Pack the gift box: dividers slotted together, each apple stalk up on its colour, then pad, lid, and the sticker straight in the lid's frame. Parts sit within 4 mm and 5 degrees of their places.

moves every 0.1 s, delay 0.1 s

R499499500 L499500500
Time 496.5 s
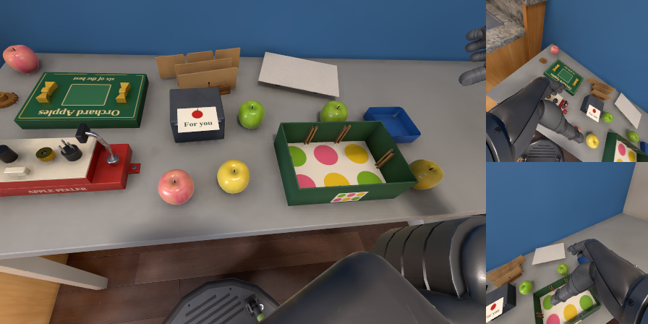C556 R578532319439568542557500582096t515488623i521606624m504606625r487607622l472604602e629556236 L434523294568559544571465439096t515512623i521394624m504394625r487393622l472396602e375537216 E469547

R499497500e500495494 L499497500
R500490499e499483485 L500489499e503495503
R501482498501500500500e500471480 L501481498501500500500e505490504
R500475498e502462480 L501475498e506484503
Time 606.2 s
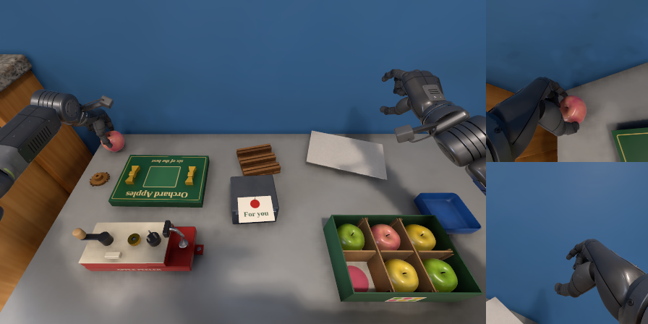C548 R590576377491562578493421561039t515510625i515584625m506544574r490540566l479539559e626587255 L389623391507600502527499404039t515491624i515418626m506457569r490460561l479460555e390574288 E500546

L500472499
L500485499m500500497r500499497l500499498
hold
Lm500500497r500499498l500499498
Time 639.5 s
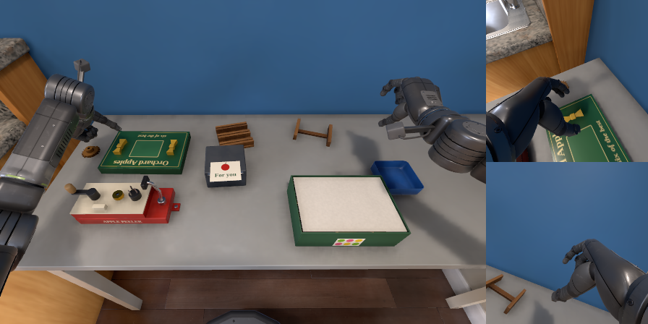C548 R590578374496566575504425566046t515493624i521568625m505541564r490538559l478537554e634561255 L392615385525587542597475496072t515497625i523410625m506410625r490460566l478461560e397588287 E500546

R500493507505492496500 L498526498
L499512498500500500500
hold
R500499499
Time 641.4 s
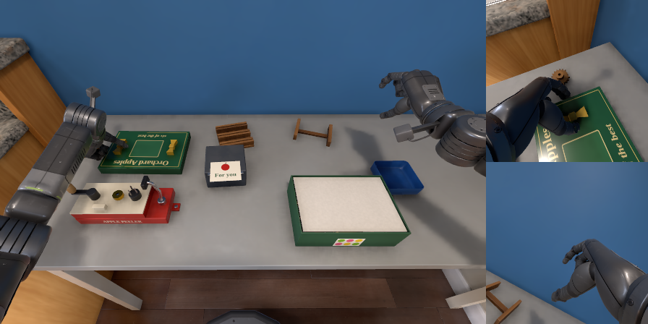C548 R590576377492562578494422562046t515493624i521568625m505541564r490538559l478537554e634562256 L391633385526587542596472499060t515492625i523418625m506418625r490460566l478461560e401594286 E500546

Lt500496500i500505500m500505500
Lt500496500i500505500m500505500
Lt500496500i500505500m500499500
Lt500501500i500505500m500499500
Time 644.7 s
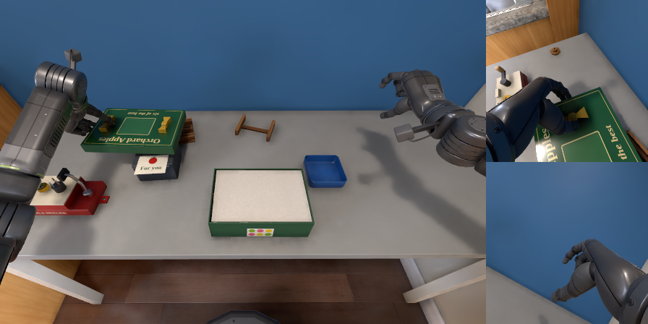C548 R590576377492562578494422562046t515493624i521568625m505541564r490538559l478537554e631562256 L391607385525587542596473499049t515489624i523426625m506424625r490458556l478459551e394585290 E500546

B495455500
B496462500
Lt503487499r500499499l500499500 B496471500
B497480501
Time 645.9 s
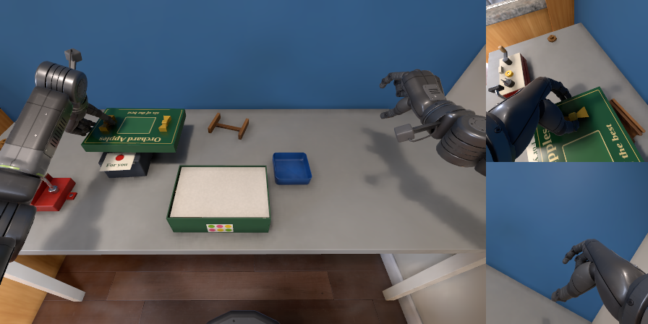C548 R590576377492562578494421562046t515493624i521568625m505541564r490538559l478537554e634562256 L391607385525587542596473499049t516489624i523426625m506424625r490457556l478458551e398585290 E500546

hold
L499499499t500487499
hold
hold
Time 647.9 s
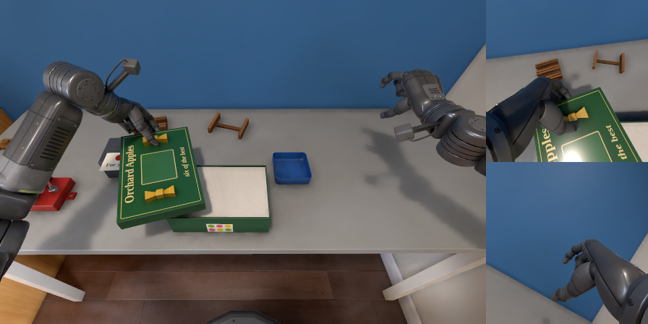C548 R590575377492562578494422562046t515493624i521568625m505541564r490538559l478537554e634562256 L442600364544589487526473407049t515489624i523426625m506424625r490457556l478458551e395588285 E500546

L541493485499530500500
L541493484499530500500
L541493483499530500500
L543493483499530500500
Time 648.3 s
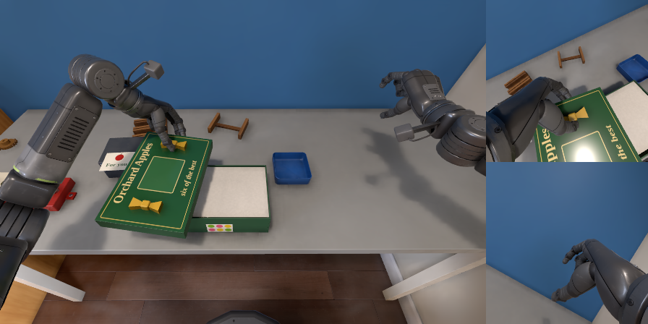C548 R590576377492562578494422562046t515493624i521568625m505541564r490538559l478537554e634562256 L459598358534589469485472405049t515489624i523426625m506424625r490457556l478458551e401587291 E500546

L543493483499530500500
L542493483500530500500
L542493483500530500500t502487499m499506499
L542493483499530501500
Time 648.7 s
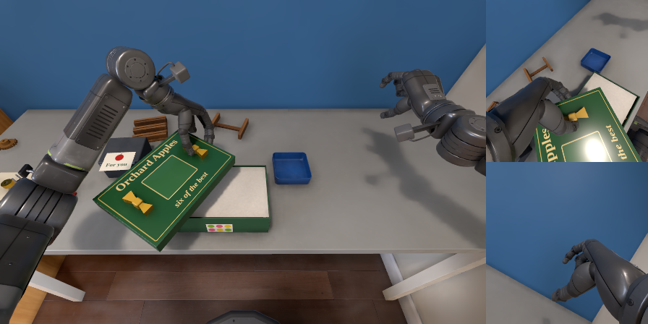C548 R590576377492562578494422562046t515493624i521568625m505541564r490538559l478537554e634562256 L473596352519589458452472417049t515489624i523426625m506424625r490457556l478458551e411585298 E500546

L543493482499530501500
L543493482499530501500e535485517
L543493481499530500500e530476517
L542492481499530500500e528469517
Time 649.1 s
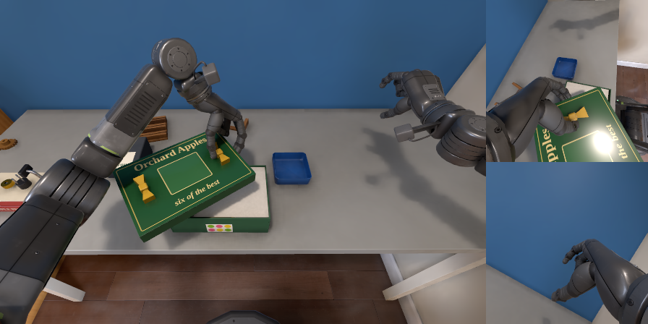C548 R590576377492562578494422562046t515493624i521568625m505541564r490538559l478537554e634562256 L492594344496588453419470449049t515489624i523426625m506424625r490457556l478458551e424581305 E500546

L541494482500530500500e530467516
L541495482500529500500e535467514
L535508484500525501500e531475509
L526527487500519500500e525492504
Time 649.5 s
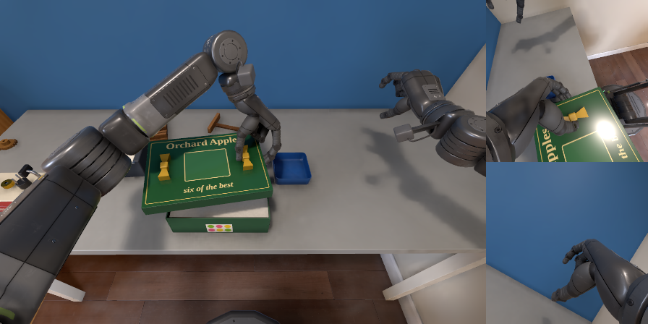C548 R590576377492562578494422562046t515493624i521568625m505541564r490538559l478537554e634562256 L509592337477588458406469487049t515489624i523426625m506424625r490457556l478458551e436568311 E500546

L514537492500511500500
L505534496
L500522499
hold
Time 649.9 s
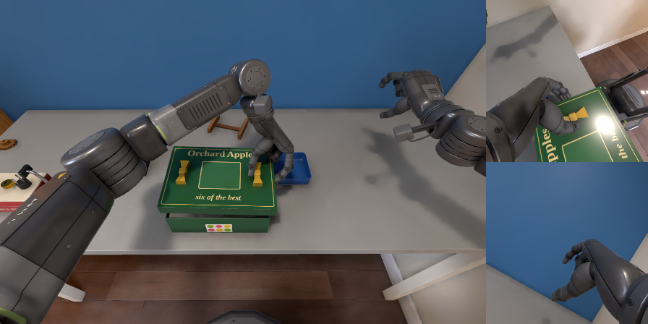C548 R589576377492562578494422562046t515493624i521568625m505541564r490538559l478537554e634562256 L514606335471588462405469500049t515489624i523426625m506424625r490457556l478458551e443569312 E500546

L499501499500500500500
hold
hold
L498505499500499501500
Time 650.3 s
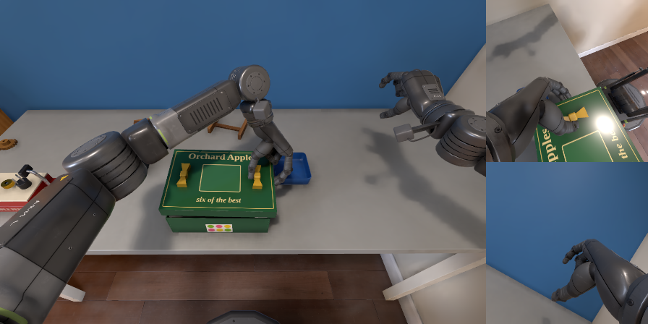C548 R590576377492562578494421562046t515493624i521568625m505541564r490538559l478537554e634562256 L514607335471588462405469500049t515489624i523426625m506424625r490457556l478458551e443571311 E500546

L497511499
L497512499
L498509499
L498506500
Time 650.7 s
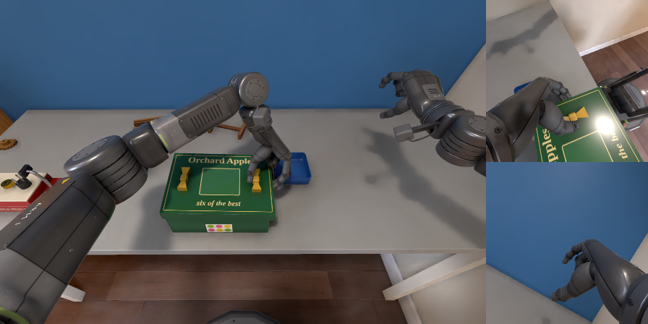C548 R590576377492562578494422562046t515493624i521568625m505541564r490538559l478537554e634562256 L514611335471588461405468499049t515489624i523426625m506424625r490457556l478458551e442572311 E500546

L498505500t500487499i500506499
L497502501
L496501502
L497500502499500499500
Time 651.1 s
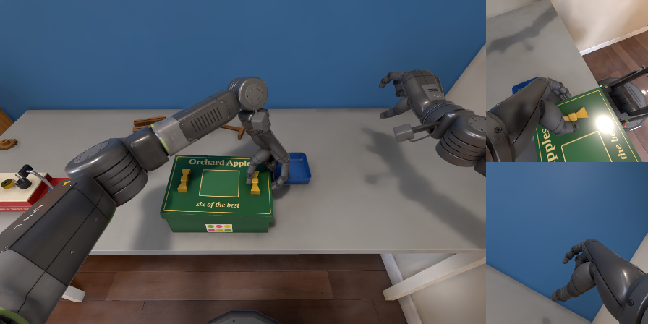C548 R590576377492562578494422562046t515493624i521568625m505541564r490538559l478537554e634562256 L513613335471588461405468499049t515489624i524426625m506424625r490457556l478458551e442574311 E500546

L498501501497500498500
L498502500496500498500
L498502500497500498500
L499503500
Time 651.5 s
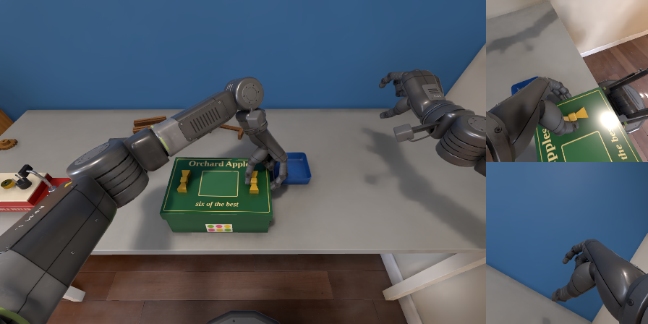C548 R590576377492562578494422562046t515493624i521568625m505541564r490538559l478537554e634562256 L512614336473587458404471500049t515489624i524426625m506424625r490457556l478458551e443574310 E500546

L499503499
L500503498
L499503499
hold
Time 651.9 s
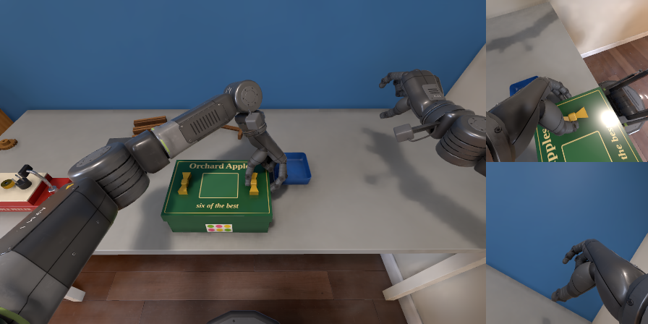C548 R590576377492562578494422562046t515493624i521568625m505541564r490538559l478537554e634562256 L512616336474587457404472501049t514489624i524426625m506424625r490457556l478458551e443576310 E500546

L499500499
hold
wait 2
L499501499
L499504499
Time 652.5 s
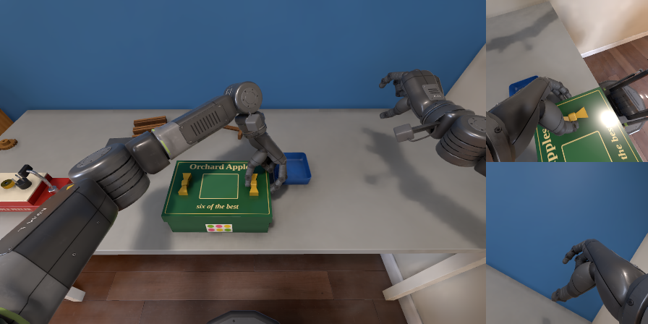C548 R590576377492562578494422562046t515493624i521568625m505541564r490538559l478537554e634562256 L512617336474587457404472501049t515489624i524426625m506424625r490457556l478458551e443576310 E500546

L499507499501500500500
L499506499
L499503499t502487499m501507499
hold
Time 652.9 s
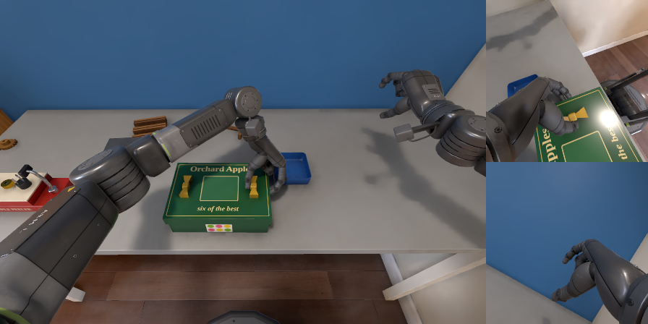C548 R590576377492562578494422562046t515493624i521568625m505541564r490538559l478537554e634562256 L512619336474587458404472500049t515489624i524426625m506424625r490457556l478458551e443577309 E500546

L499499499
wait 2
Lt501494500i499503500m500503500
L499498499t499500500i499500500m500501500
Lt500501500i500499500m500499500
L499495499t500501500i500498500m500498500
L499486499t500502500i501498500m500497500
L499477499t500503500i500497500m500497500
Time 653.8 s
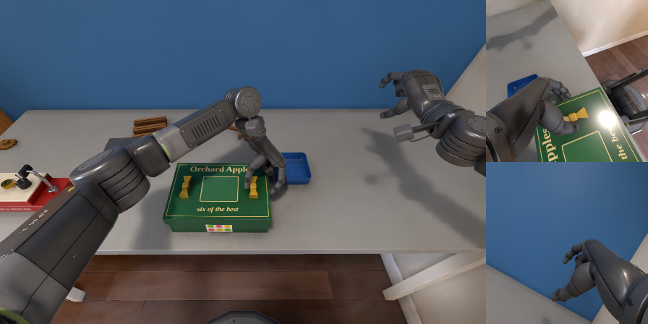C548 R590576377492562578494422562046t515493624i521568625m505541564r490538559l478537554e634562256 L512619336474587458404472500052t515491625i524424625m507422626r490457556l478458551e443577309 E500546

L499473499t500504500i500492500m500493500r500501504l500501503
L499475499t500501500
L499484499t500498500m499496499r500502507l501502506
Li500498500r500500504l501501503
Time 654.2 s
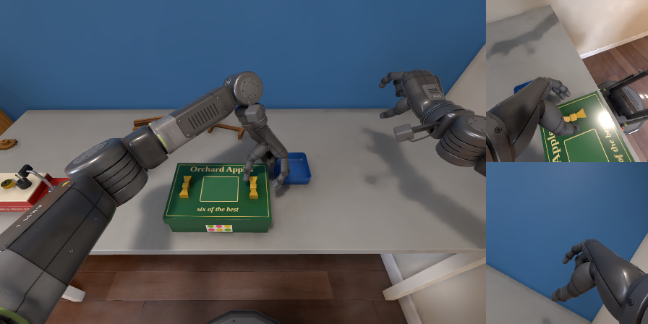C548 R590576377492562578494421562046t515493624i521568625m505541564r490538559l478537554e634562256 L512610336474587458404472500062t515494625i524417625m507416626r490458559l478459553e442573311 E500546

Lr500499503l500500503
Lr500500502l500500502
Lr500500502
L495495498502498499500t500495500i500505500m500505500r500502503l501501502e491497501
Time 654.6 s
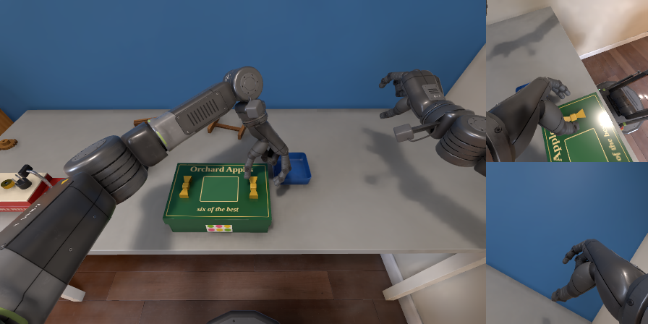C548 R590576377492562578494422562046t515493624i521568625m505541564r490538559l478537554e634562256 L512608336474587458404472500061t515491625i524416625m506415625r490458563l478460558e442572311 E500546

L488490497505495498500t500489500i500511500m500511500
L475488497509491496500t500489500i500512500m500512500
L463491496512487494500t500489500i500512500m500512500
L453495494515483493500t500490500i500512500m500512500
